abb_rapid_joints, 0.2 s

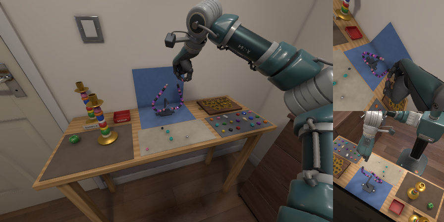R joints 124 51 -91 88 -92 89 -162, 574 -244 229, -2 -22 -98, 97 24 -7, 1, tips 18 34 106, 19 56 108, 6 44 64, -10 42 57, -22 41 52. Torso joints 443. Base. Head -18 33. Camera 136 -30 401, 79 -25 -55, -30 -95 0
MoveAbsJ [123.8,50.7,-91.4,87.9,-92.0,88.9,-161.6], vmax, fine, tool0;
g_MoveTo 0.8;
Set_thumb [17.5,34.5,106.3];
Set_index [18.9,56.4,108.3];
Set_middle [6.2,44.2,64.5];
Set_ring [-10.3,41.5,57.2];
Set_little [-21.8,41.5,52.1];
Set_torso [442.8];
Set_base [0.0,0.0,0.0];
Set_head [-17.7,33.4];

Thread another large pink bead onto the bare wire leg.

MoveAbsJ [122.2,43.7,-92.6,77.7,-94.3,87.2,-166.2], vmax, fine, tool0;
g_MoveTo 0.5;
Set_thumb [17.9,38.2,104.8];
Set_index [19.1,52.7,106.5];
Set_middle [6.2,44.4,65.1];
Set_ring [-10.6,41.7,57.1];
Set_little [-21.2,40.7,52.5];
Set_torso [443.9];
Set_base [-0.2,-0.1,0.0];
